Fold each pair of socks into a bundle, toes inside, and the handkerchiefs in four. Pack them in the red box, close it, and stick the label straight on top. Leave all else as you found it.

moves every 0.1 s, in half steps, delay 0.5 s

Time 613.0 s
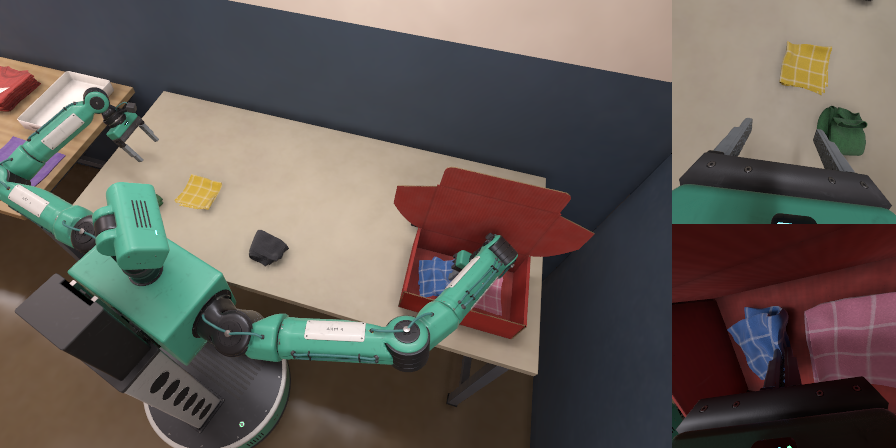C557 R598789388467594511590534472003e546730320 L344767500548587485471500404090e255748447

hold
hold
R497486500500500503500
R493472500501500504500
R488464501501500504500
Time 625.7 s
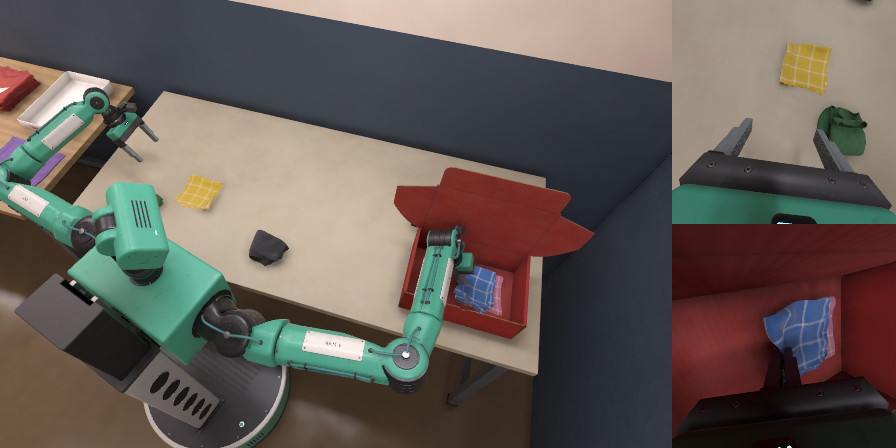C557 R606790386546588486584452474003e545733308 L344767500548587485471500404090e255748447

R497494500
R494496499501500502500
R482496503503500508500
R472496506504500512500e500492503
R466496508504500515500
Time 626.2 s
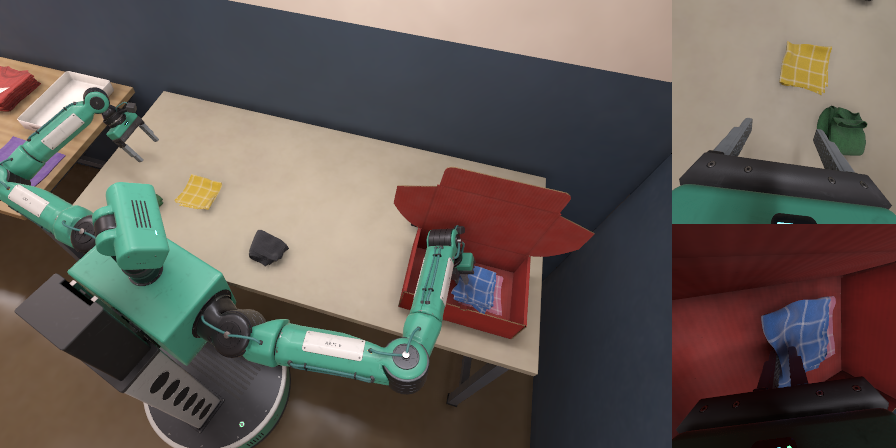C557 R606790386546588486584452474014e545733308 L344767500548587485471500404090e255748447

R467490510505500516509
R480472503506500521500
R495452496508500524517
R501436492508500524500
R503428490508500524510
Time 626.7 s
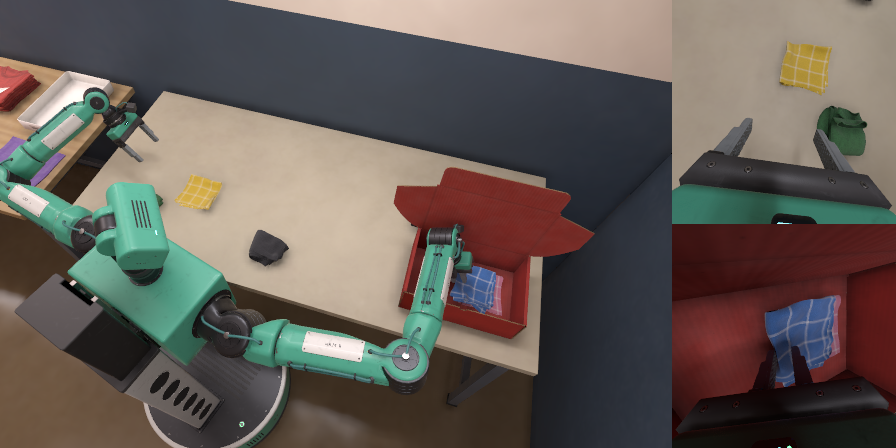C557 R603789387541590488586457473022e545732308 L344767500548587485471500404090e255748447

R501436492507500520500
R500452493504500515510e498480511
R500464493502500513500
R497468492504500512500
R496482495503500508500
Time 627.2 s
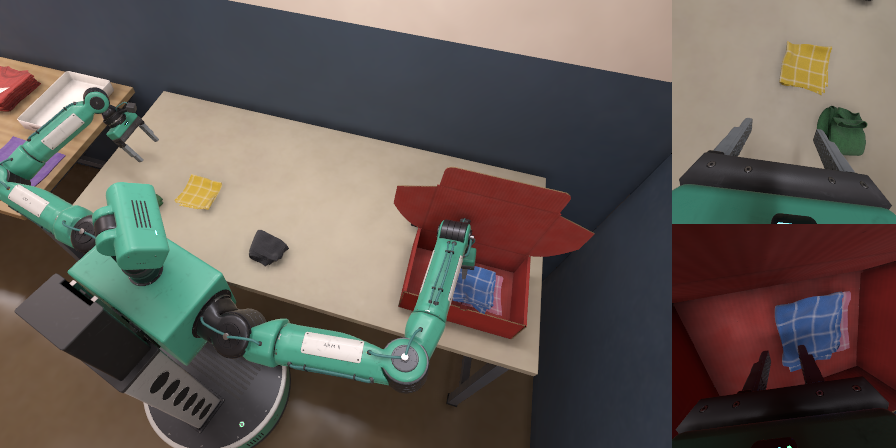C557 R599780387523597493593476471040e544730308 L344767500548587485471500404090e255748447

hold
hold
hold
hold
R468476511500500503500
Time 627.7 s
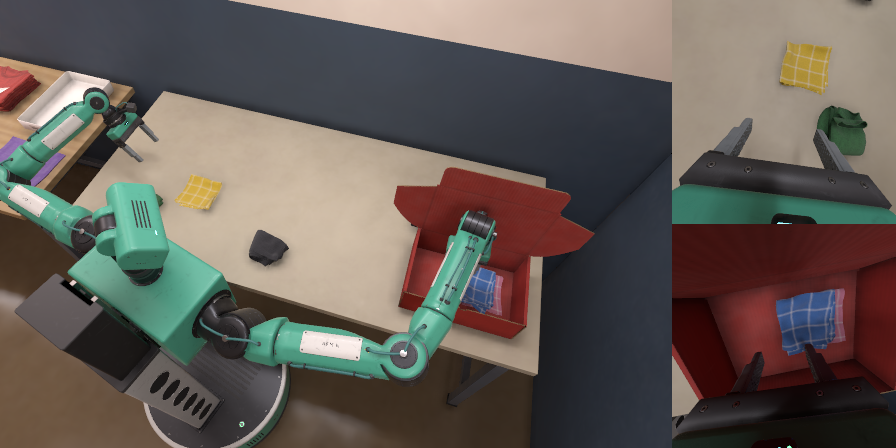C557 R599768386508600498595492470060e544726310 L344767500548587485471500404090e255748447

R437456522502500506500
R423454528503500508500
R422466526503500510500
R419478526e497488500
R416488525e497488500
R413494528e498492501
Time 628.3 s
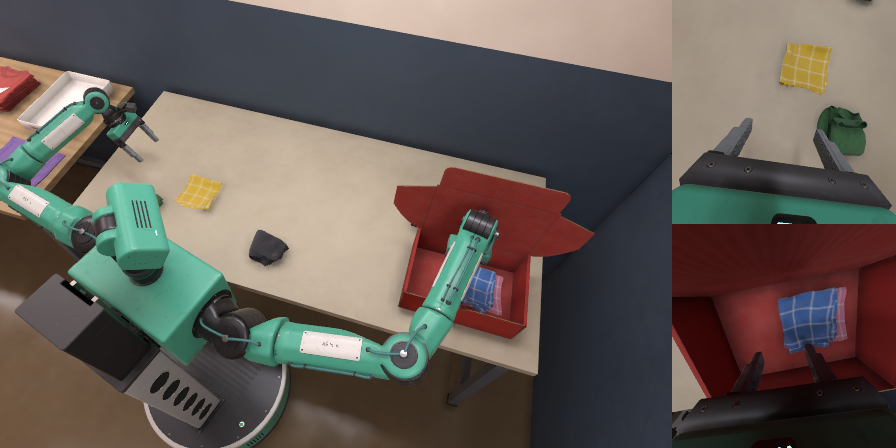C557 R597766386506600498595494470060e544726310 L345767500548587485471500404090e255748447

R410496527e500494507
R410496527e500492510
R410498527e500488513
R407500530
R407500533
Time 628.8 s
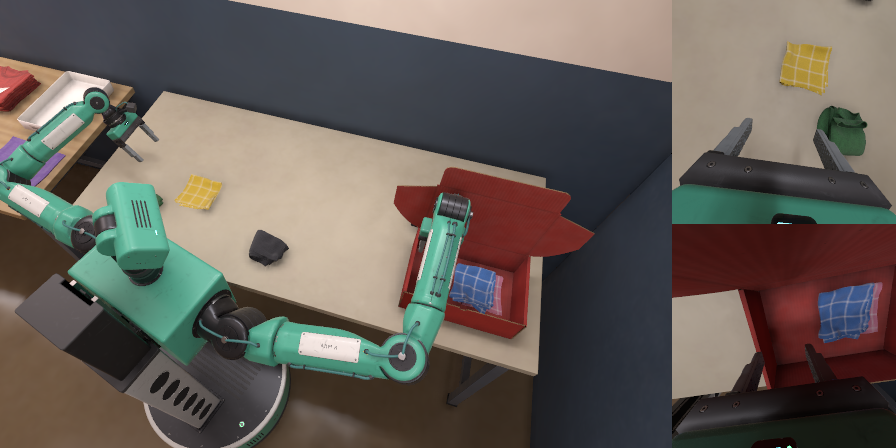C557 R575758394501600500595499470060e543723309 L344767500548587485471500404090e255748447

R408504534
R408508537e500476540
R406510538e498472544
R406508538
R406510538
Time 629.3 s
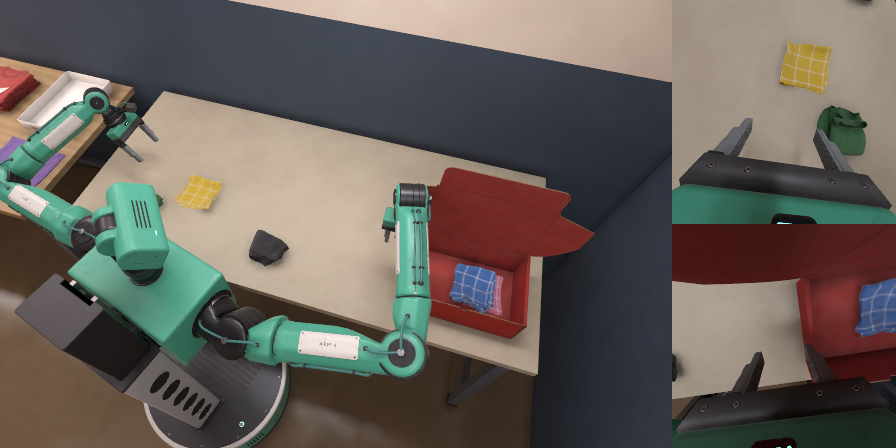C557 R551757403501600500595499470060e543721312 L344767500548587485471500404090e255748447

R406510541
R404512539e488468571
R404510539e485466574
R404508539500500500500e482468576
R402510539e478472581
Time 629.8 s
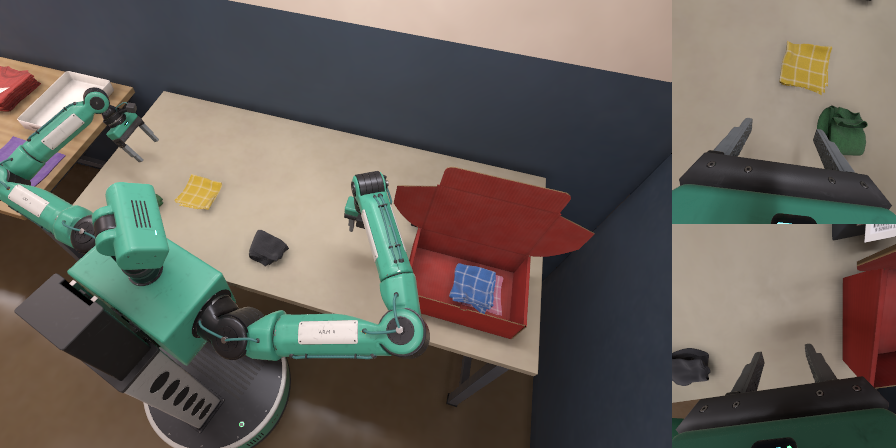C557 R526759413501600500595499470060e543715322 L344767500548587485471500404090e255748447

R403508541e475474584
R401508542e469472586
R400508540e463474588
R400508540e459480588
R403508541e453482588
